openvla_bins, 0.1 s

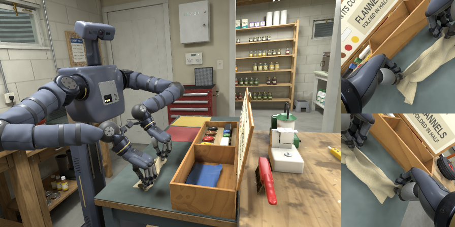R -92 242 766, 6 97 25, 100 -4 -8, 0, tips 17 43 122, 23 58 126, 4 58 125, -13 52 122, -28 54 109. L -38 190 933, 8 97 24, -88 -4 47, 0, tips 16 -41 125, 21 -53 126, 2 -48 125, -13 -47 122, -28 -49 110. Base. Camera 432, -7 -97 -25

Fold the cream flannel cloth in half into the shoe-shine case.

128 123 127 128 128 127 0 128 128 128 128 128 128 128 128 128 128 128 128 129 127 128 128 124 127 129 130 128 0 128 128 128 128 128 128 128 128 128 128 128 128 128 128 128 128 128 128
